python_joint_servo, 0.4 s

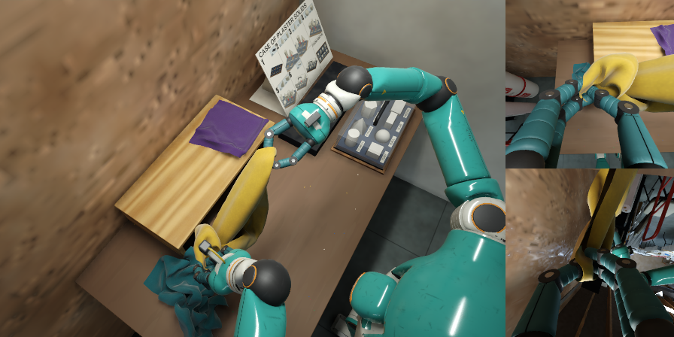R joints 94 73 -44 105 -58 47 57, 475 -47 526, 32 88 -34, -92 20 -34, 0, tips 0 -4 144, 12 1 146, -12 2 146. L joints 140 75 -101 119 -89 71 -20, 485 171 404, 62 0 -78, -6 -100 -5, 0, tips 0 4 145, 12 -8 148, -12 1 144. Torso joints 477. Base. Camera 278 268 1121, 31 -41 -86, -83 -55 -4
right.servo_j([1.641, 1.271, -0.770, 1.833, -1.007, 0.820, 0.996])
right.gripper.move(0.000)
right.move_thumb(0.000, -0.004, 0.144)
right.move_index(0.012, 0.001, 0.146)
right.move_middle(-0.012, 0.002, 0.146)
left.servo_j([2.442, 1.301, -1.754, 2.082, -1.558, 1.241, -0.353])
left.gripper.move(0.000)
left.move_thumb(0.000, 0.004, 0.145)
left.move_index(0.012, -0.008, 0.148)
left.move_middle(-0.012, 0.001, 0.144)
torso.move(0.477)
base.move(0.000, 0.000, 0.000)

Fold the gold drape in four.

right.move_thumb(0.000, 0.017, 0.131)
right.move_index(0.012, -0.016, 0.136)
right.move_middle(-0.012, -0.018, 0.136)
left.gripper.move(0.076)
left.move_thumb(0.000, 0.048, 0.146)
left.move_index(0.012, -0.048, 0.147)
left.move_middle(-0.012, -0.046, 0.147)
